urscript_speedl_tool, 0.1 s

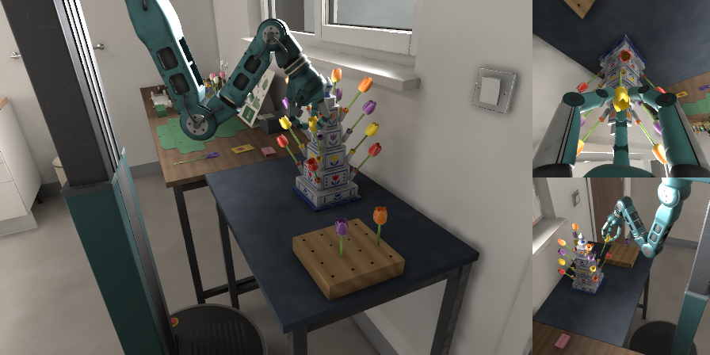R 101 298 871, 19 89 41, -67 -19 72, 25, tips 0 -20 152, 18 10 153, -19 11 153. Base. Camera 608, -3 46 89, 100 7 0

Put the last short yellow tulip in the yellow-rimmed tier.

speedl(in_tool([-0.002, 0.007, 0.008, 0.00, 0.00, 0.00]), a=5)
rq_move(237)
set_thumb([0.000, 0.000, 0.000])
set_index([0.000, 0.000, 0.000])
set_middle([0.000, 0.000, 0.000])
set_base([0.000, 0.000, 0.00])
